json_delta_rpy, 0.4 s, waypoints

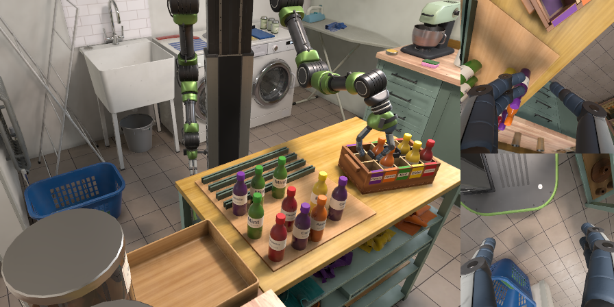R 99 -224 573, 9 0 -100, 100 -1 9, 126, tips 0 -75 146, 12 74 147, -12 74 147. L 770 347 1079, 16 -18 -97, 59 81 -5, 37, tips 0 28 145, 12 -26 146, -12 -26 147. Base. Camera 1658 -284 1731, -82 14 -56, 16 99 1

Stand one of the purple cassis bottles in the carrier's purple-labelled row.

{"right": {"position": {"x": 0.0, "y": -0.2, "z": -0.1}, "index": {"index_x": 0.0, "index_y": -0.1, "index_z": 0.0}, "middle": {"middle_x": 0.0, "middle_y": -0.1, "middle_z": 0.0}}, "left": {"position": {"x": 68.8, "y": -115.5, "z": -7.4}, "rotation": {"roll": -3.3, "pitch": -5.6, "yaw": -4.5}, "thumb": {"thumb_x": 0.0, "thumb_y": 0.1, "thumb_z": 0.0}, "index": {"index_x": 0.0, "index_y": -0.5, "index_z": -0.1}, "middle": {"middle_x": 0.0, "middle_y": 0.0, "middle_z": -0.1}}}
